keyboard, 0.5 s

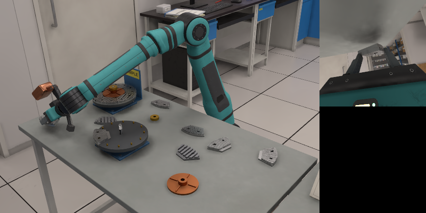R -485 703 1274, -65 59 48, -60 0 -80, 62. Camera 753, -2 46 89, 100 4 0

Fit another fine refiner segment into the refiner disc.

> d88 r32 s65 q7 x11
